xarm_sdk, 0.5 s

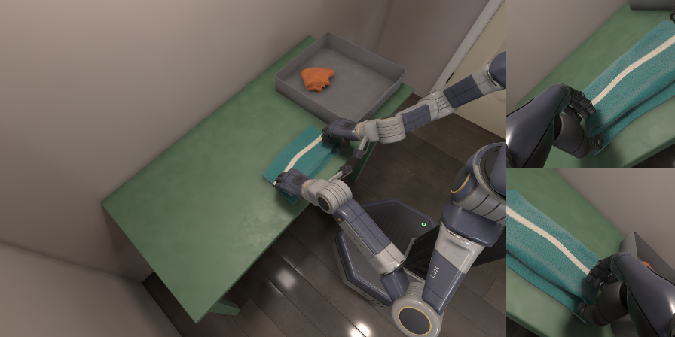R 428 38 856, 14 -1 -99, 99 -7 14, 35, tips 15 22 124, 21 71 125, 4 71 125, -12 72 122, -28 74 109. L 455 255 856, 14 -3 -99, -97 21 -14, 35, tips 15 -22 124, 21 -72 125, 4 -71 126, -12 -72 121, -28 -74 109. Base. Camera 279 608 1707, 34 -35 -87, -81 -58 -8
right.set_servo_cartesian([427.9, 38.1, 856.4, 172.1, 0.1, 85.7])
right.set_gripper_position(306)
right.move_thumb(14.9, 21.8, 124.3)
right.move_index(21.1, 71.4, 125.0)
right.move_middle(3.8, 71.3, 124.9)
right.move_ring(-12.4, 71.7, 121.6)
right.move_little(-27.8, 73.7, 109.1)
left.set_servo_cartesian([455.2, 255.1, 856.1, -172.0, -0.1, -102.1])
left.set_gripper_position(307)
left.move_thumb(15.3, -21.8, 124.2)
left.move_index(21.0, -71.7, 125.3)
left.move_middle(4.0, -71.5, 125.6)
left.move_ring(-12.2, -71.7, 121.4)
left.move_little(-27.7, -73.6, 109.1)
base.move(0.0, 0.0, 0.0)

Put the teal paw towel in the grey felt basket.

right.set_servo_cartesian([422.3, 38.8, 888.0, 166.0, -0.1, 85.7])
right.set_gripper_position(367)
right.move_thumb(14.9, 18.7, 124.3)
right.move_index(21.1, 75.5, 125.0)
right.move_middle(3.8, 75.3, 124.9)
right.move_ring(-12.4, 75.6, 121.5)
right.move_little(-27.8, 77.7, 109.1)
left.set_servo_cartesian([449.8, 255.6, 888.5, -166.0, 0.0, -102.5])
left.set_gripper_position(370)
left.move_thumb(15.3, -18.8, 124.2)
left.move_index(21.0, -75.8, 125.2)
left.move_middle(4.0, -75.6, 125.5)
left.move_ring(-12.2, -75.6, 121.4)
left.move_little(-27.7, -77.6, 109.1)
base.move(-0.1, 0.0, 0.0)
